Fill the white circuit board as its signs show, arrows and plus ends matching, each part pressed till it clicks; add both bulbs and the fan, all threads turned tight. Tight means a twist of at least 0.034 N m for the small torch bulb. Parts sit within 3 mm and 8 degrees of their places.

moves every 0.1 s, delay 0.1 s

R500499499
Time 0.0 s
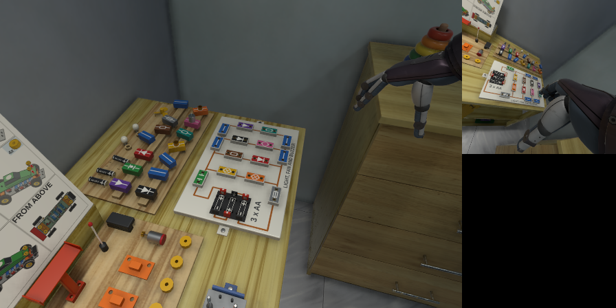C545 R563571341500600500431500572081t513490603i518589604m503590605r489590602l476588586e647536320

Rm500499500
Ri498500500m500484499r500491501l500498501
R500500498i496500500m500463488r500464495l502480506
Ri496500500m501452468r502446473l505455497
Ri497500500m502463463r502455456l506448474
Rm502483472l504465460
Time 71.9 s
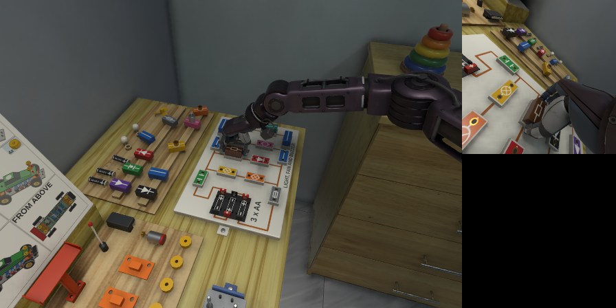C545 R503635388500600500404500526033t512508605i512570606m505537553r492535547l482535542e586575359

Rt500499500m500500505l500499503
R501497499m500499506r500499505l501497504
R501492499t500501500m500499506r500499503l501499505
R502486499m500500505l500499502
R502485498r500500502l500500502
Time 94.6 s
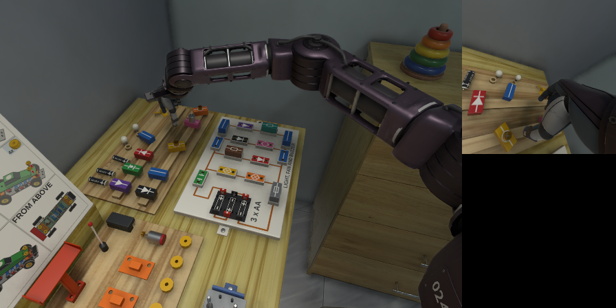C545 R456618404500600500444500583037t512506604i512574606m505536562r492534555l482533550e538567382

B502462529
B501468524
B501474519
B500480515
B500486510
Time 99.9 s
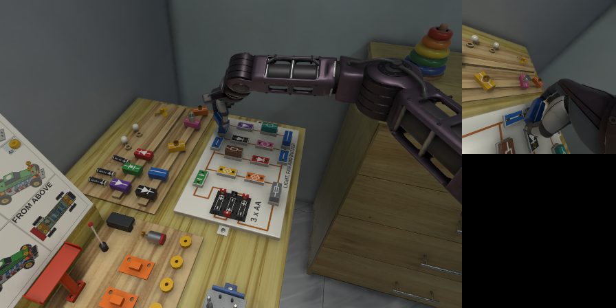C545 R500618398500600499465501594027t512513604i513567605m505538553r492535547l482535543e572567347

B503561440
B502554447
B501546454
B500538462
B500528472
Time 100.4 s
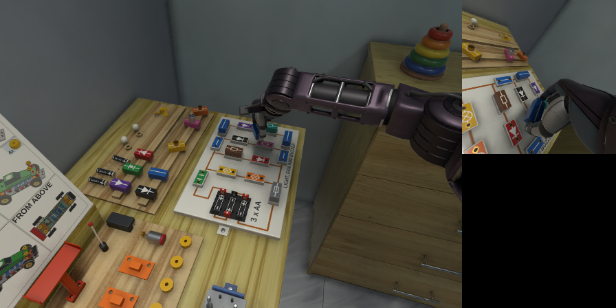C545 R522618386500600499484500599027t512513604i513567605m505538553r492535547l482535543e582567323

B500518482
hold
hold
hold
hold
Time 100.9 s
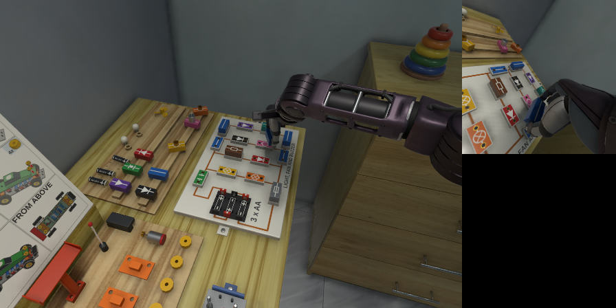C545 R526618383500600499489501599027t512513604i513567605m505538553r492535547l482535543e584567319

hold
R508504500501507500500
R518512503502515500500
R525519504503522500500
R524522504503524500500
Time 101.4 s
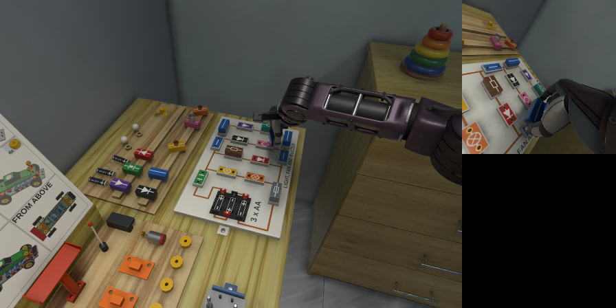C545 R531621384500600501503499600027t512513604i513567605m505538553r492535547l482535543e585569319

R517522503502519499500
R509520501501513499500
R504512499501506500500
hold
hold
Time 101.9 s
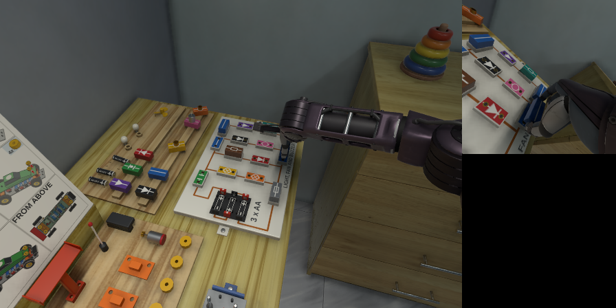C545 R537631386501600504527496596027t512513604i513567605m505538553r492535547l482535543e583572319

hold
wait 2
R500501500499501499500
R499504500
R499505500
R500504500499500500500
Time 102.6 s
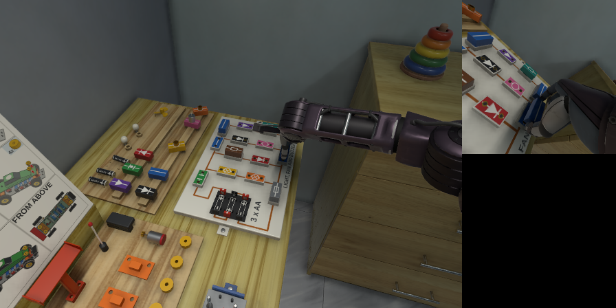C545 R537632386501600503528497596027t512513604i513567605m505538553r492535547l482535543e582573319

R501503499
R500504498500500500500
R500504498
R500504499
R500503499
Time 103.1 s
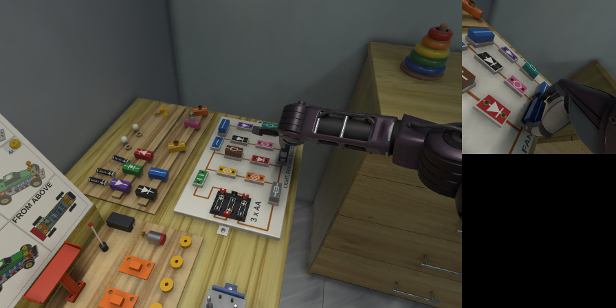C545 R537634386501600502528498596026t513514604i513567605m505538553r492535547l482535543e581574319

hold
hold
hold
hold
hold
hold
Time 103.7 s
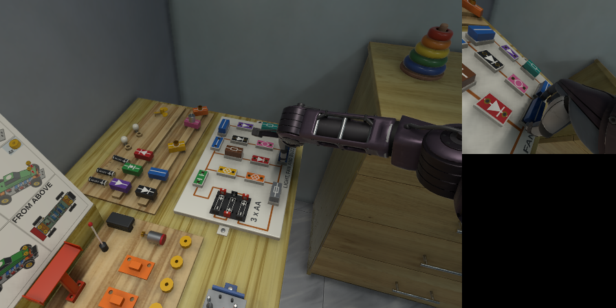C545 R537635386501600502528498596027t513514604i513567605m505538553r492535547l482535543e581574319

hold
Rt500506500i501493500
Rt501500500i500499500
Rt500498500i500502500
Rt500496500i500504500
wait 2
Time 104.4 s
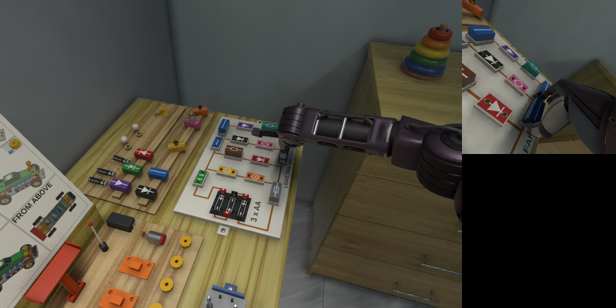C545 R537635386501600502528498596031t513511604i513570605m505538553r492535547l482535543e581574319

Rt500497500m500499504r500500503l500499501
Rm500500505r500499503l500498504
R500495499m500500505r500499506l500499504
R500488499m500500505
R500485499m500500505r500499504l500500501
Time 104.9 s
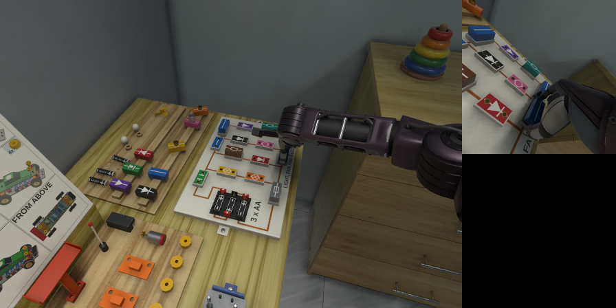C545 R537633386501600502528498596035t512507604i513572605m505537558r492534552l482533547e581573319

R501487499m500499504r500500503l501499503
R500491499t500512500i500488500
R500495499499500501500m500500501
Rt500511500i500488500
R501500499499500501500t500504499i500495499
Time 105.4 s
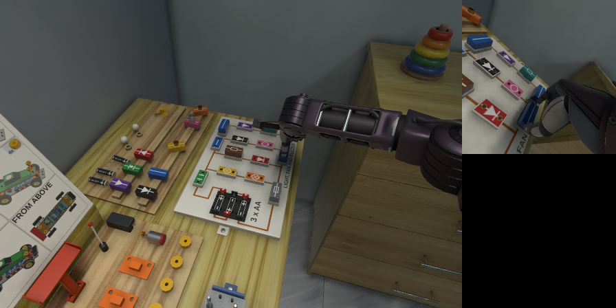C545 R537629386501600501528499596020t512517605i513562605m505536562r492534556l482532550e582572319

R501501499499500501500t501518495i502482495m500500498r500500498l500501499
R500501499t500503499i500495499m501500500r500499500l500501500
R500503498t502517495i503482494m500500499r500500498l500501499
R500506498t500493502i499508502m500500501r500500501l500500501
R500508497i499508502
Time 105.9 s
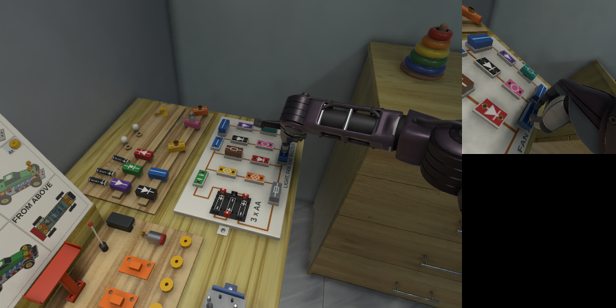C545 R537630386500600500528500596000t513530601i515546602m506536561r492534554l482533549e582573319

R499508497
R499510496t499491502i498508502e498500500
R499515496499500499500t499490502i498508502
R499517496t499489503i498509503
Rt499487503i498509503
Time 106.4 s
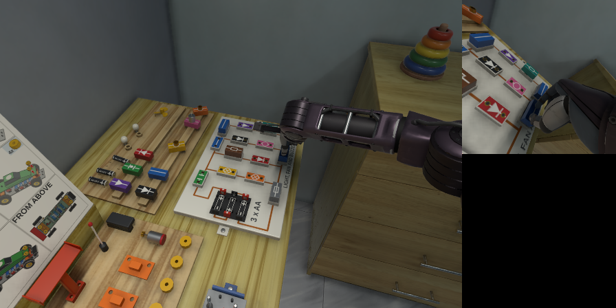C545 R537631385499600502528499596005t513528602i513554604m505537562r492534556l482533550e581572319

Rt499486503
R501518499t499486503i499509502
Rt500494501i499509502
R502515500t500503500i499511502
R502509502t501506499
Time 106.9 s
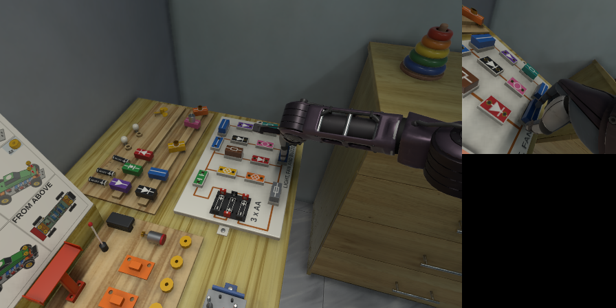C545 R536631384499600503528497596019t512514606i513555605m505537562r492534556l482533550e582572319

R502505504i499512502
R502502504i499513502
R500496502498499500500i499515502
R498489498499497500500i499514501
R486483489500491500500t500490499i500516498
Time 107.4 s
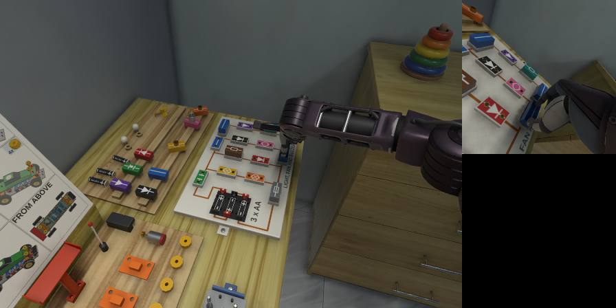C545 R537630386500600500527500596019t513520605i512566607m505537562r492534556l482533550e582572319

R470480477500483500500t500485500i500509499
R456482468500477500500i501504499
R450485463500474500500i500498500
R448487462500473500500e487491500
R448487462500473500500
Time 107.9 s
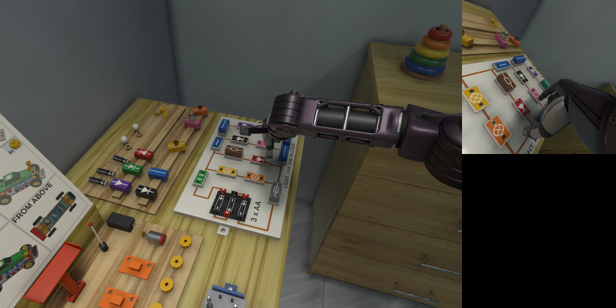C545 R518622373500600500492500600037t513506605i512574605m505537562r492534556l482533550e580568319

R455488467500476500500
R466492474499482500500
R479495484499489500500
hold
R499499498
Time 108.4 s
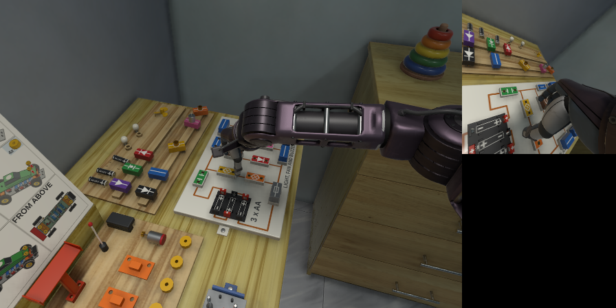C545 R500617360500600500461500592037t513505605i512573605m505537562r492534556l482533550e574566319

R501499499
hold
B501496502
B504487509
B509473518
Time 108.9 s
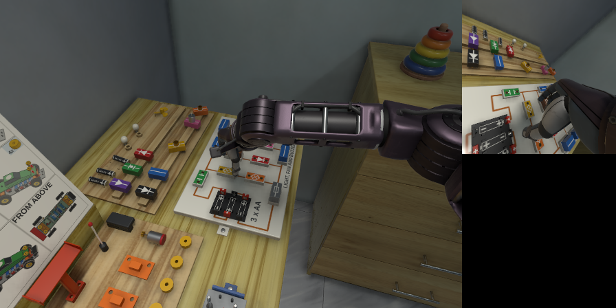C545 R499617361500600500460500592037t513505605i512573605m505537562r492534556l482533550e574566321

B513461526
B516452532
B517448534
B517449533
B515456529
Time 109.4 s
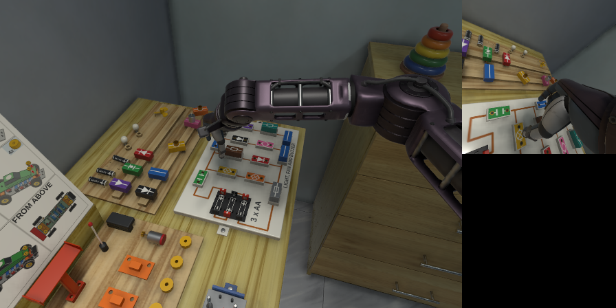C545 R489618377500600499450501587037t513505605i512573605m505537562r492534556l482533550e567566345

B512465524
B507479515
B503492506
hold
hold
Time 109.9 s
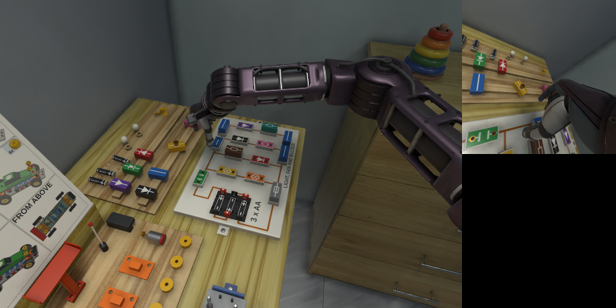C545 R483617383500600500446500584037t513505605i512573605m505537562r492534556l482533550e563566355

hold
hold
hold
hold
hold
R492501491500495500500
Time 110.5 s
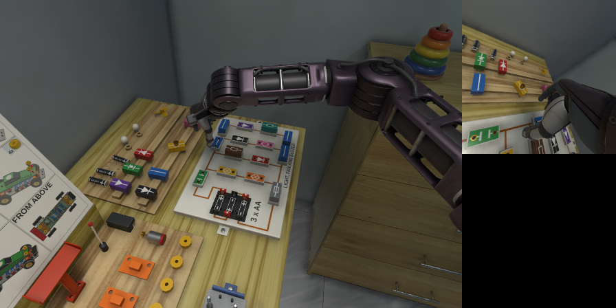C545 R483617383500600500446501584037t513505605i512573605m505537562r492534556l482533550e563566354

R482504482500489500500
R470507471500482500500
R463509463500477500500
R458510459500474500500
R457511458500474501500
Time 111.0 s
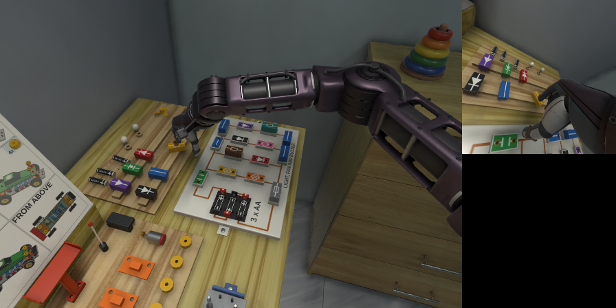C545 R470621371501600500425501566037t513505605i512573605m505537562r492534556l482533550e553569351

R459512459500475501500e468507485
R462514462500476501500e468508483
R473516473500482501500
R486517485500489500500
R496510494
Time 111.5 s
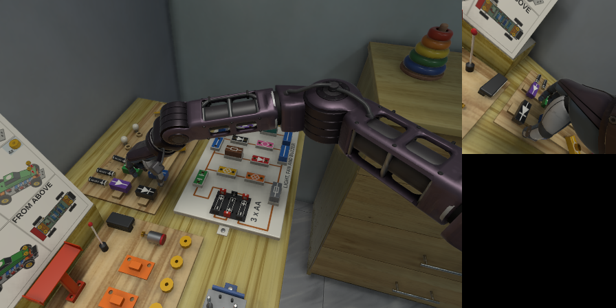C545 R452629354501600500405501532037t513505605i512573605m505537562r492534556l482533550e540574344

hold
hold
hold
R500505500501500501500
R500510500
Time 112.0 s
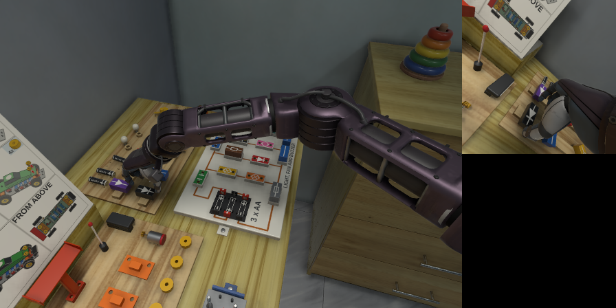C545 R451631353500600500405500530037t513505605i512573605m505537562r492534556l482533550e539575344

R501512499
R501511499t500504500i500496500
R500509499
R500506499i500496500
Rt500503500i500495500
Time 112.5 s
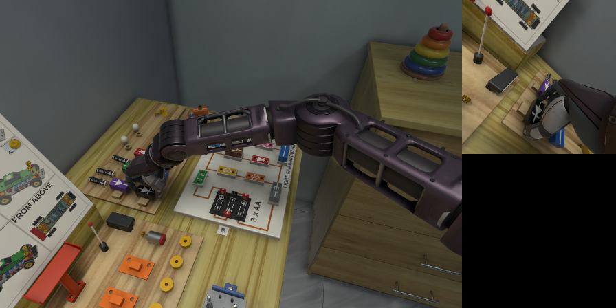C545 R451636353500600500405500530032t513509605i512570605m505537562r492534556l482533550e539578343

Rt500503500
Rt500503500i500495500
Rt500499500i500499500
Rt500503500i501495500
Rt500508499i501491499m500500498r500500498l500500498
Rt501513498i502488498m500500497
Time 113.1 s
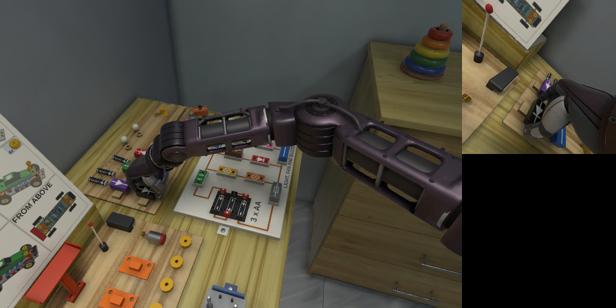C545 R451637353500600500405500530029t513510605i513565606m505537562r492534555l482533550e539578343

Ri501489498r500500497
Rt501514498i501487498m500500497l501500498
Rm500500497r499500498
Rr499500498l501500498
R500498499m500500497r500500498l500500498
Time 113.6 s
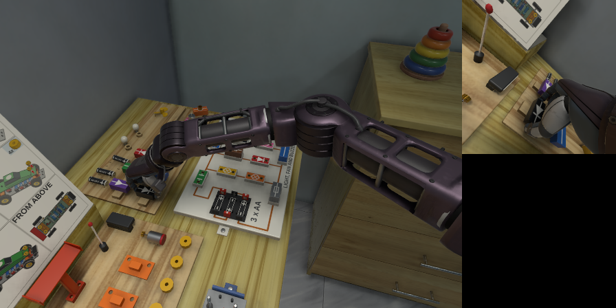C545 R451637353500600500405500530027t513511604i512565605m505537557r492534552l483533547e539578343

R500491499
R502482500m500500498r500500498l500500498
R510474507m500500498r500500498
R521469517
R534474529500499500500
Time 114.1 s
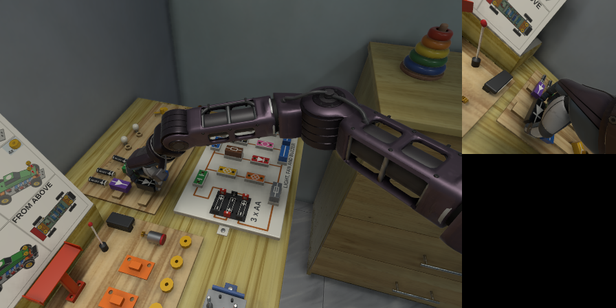C545 R455627357500600500405500530027t513511604i512565605m505537554r492534549l482533544e544574347

R544482537m500501499r500501499l500501499e541489521
R548489541
R548490542
R549494542
R550499543500499500500r499501499l500501499
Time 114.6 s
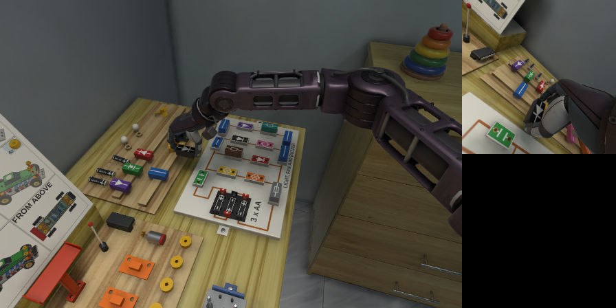C545 R479621378500600500404500529028t513511604i512565605m505538553r492535548l482534543e566571355

R549503542
R549506543
R548509541
R543512537e518503501
R531516527
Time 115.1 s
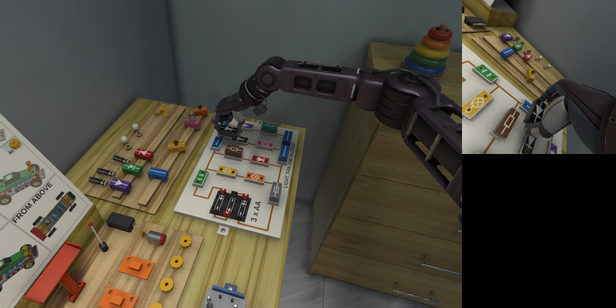C545 R503625399499600500404499529028t513511604i512565605m505538553r491535547l482535543e581574357

R517518515
R506513505
hold
hold
hold
hold
